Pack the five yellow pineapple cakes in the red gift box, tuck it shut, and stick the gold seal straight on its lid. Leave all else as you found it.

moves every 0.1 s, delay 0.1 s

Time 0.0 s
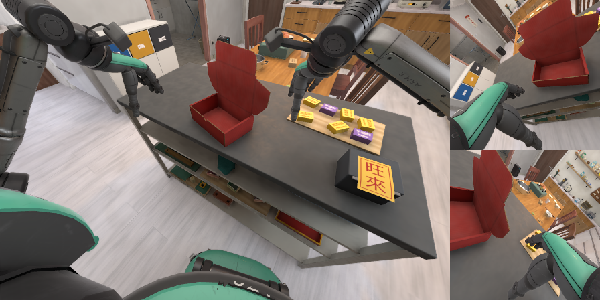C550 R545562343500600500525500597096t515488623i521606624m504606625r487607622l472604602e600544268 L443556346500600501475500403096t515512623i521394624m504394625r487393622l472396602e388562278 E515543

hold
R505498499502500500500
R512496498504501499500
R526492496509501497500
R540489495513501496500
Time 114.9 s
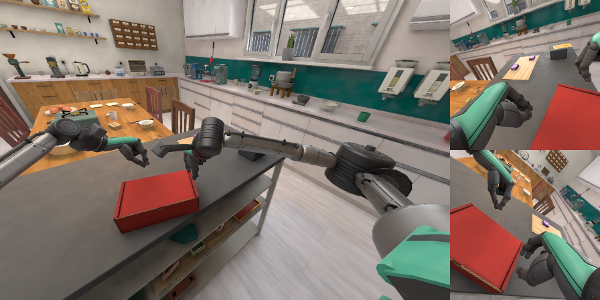C532 R478582347494600507456491590024t515527624i524567626m507567625r490540566l478539559e577548316 L429584359538592500468513406000t515459624i524450626m507450626r490459565l479461559e402558255 E475525

R534496522507497505500 L487494483504518511500t500496499i499502499m499501499r500500497l500499498
R535497522507497504500 L487494482504518511500l500499498
R535497522506497504500 L488495482504518510500
R534497522506497504500 L488495483504517510500r499499499
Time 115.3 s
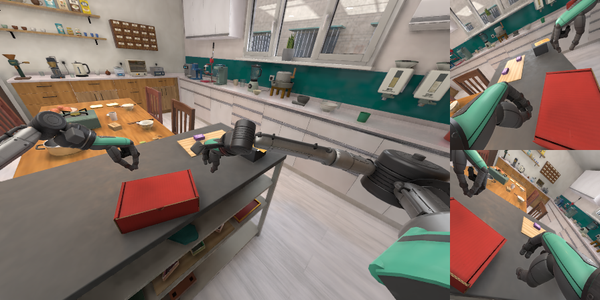C532 R492581356487598516453480586027t515526624i524567626m507568625r490540566l478539560e593547307 L424583352524597498444512418000t515459624i524450625m506450625r490459562l479460556e399555253 E475525

R529497519506498504500 L489495485503515508500
R522497514504498503500 L492497488502511506500
R513498508502499502500 L495498493501507504500
hold
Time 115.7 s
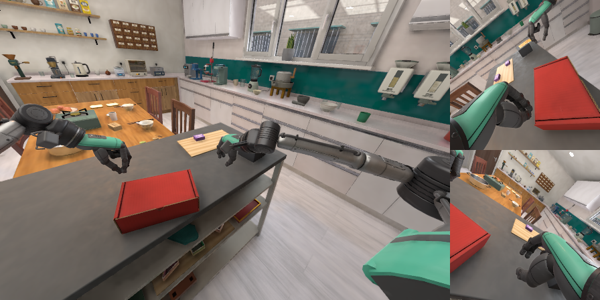C532 R503579364481596522452471583027t515526624i524567626m507568625r490540566l478539560e603545299 L419581346512599500427508432000t515459624i523450625m506450625r490459561l479460555e397553252 E475525

R501500501
L500500500
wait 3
L501499499
hold
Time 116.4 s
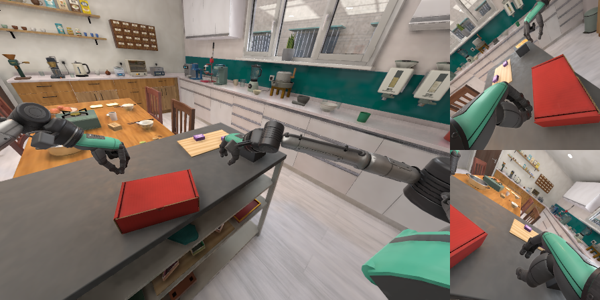C532 R505579365480595523452470582027t515526624i524567626m507568625r490540566l478539560e604545298 L418581346510600499425507434000t515459624i523450625m506450625r490459561l479460555e397553252 E475525

hold
R500499499
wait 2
R500499501501499500500
R500498503501498499500
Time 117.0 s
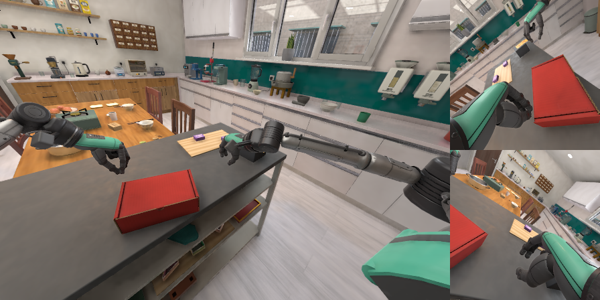C532 R504579365480595523452470582027t515526624i524567626m507568625r490540566l478539560e604545298 L418581345510599499425507434000t515459624i523450625m506450625r490459561l479460555e397553251 E475525

R500496507501498499500
R499493510501496498500
R499490514501495498500e495505505
R500488517502494498500e493510506
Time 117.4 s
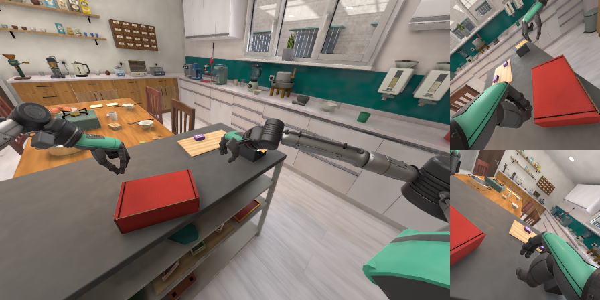C532 R504577367481595524449470580027t515526624i524567626m507568625r490540566l478539560e603545298 L418581345510600499425507434000t515459624i523450625m506450625r490459561l479460555e397553251 E475525

R501487519502493498500e492513506
R504485522503492499500e492514505
R506484524503491501500e491516505
R510486525503491502500e492519503
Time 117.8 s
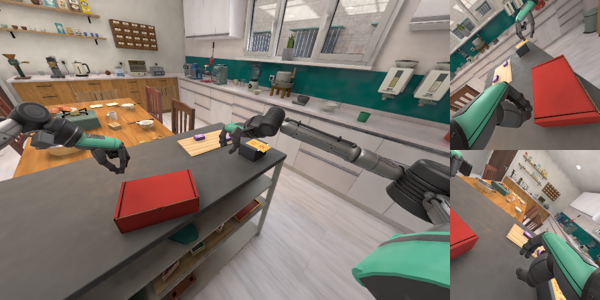C532 R505572375481595525440469574027t515526624i524567626m507568625r490540566l478539560e600549301 L418581345510600499425507434000t515459624i523450625m506450625r490459561l479460555e397553251 E475525

R515487527503491504500e491521502
R522489528504491505500e492522500
R528492528505492507500e493524497
R535497527505494508500e494525495
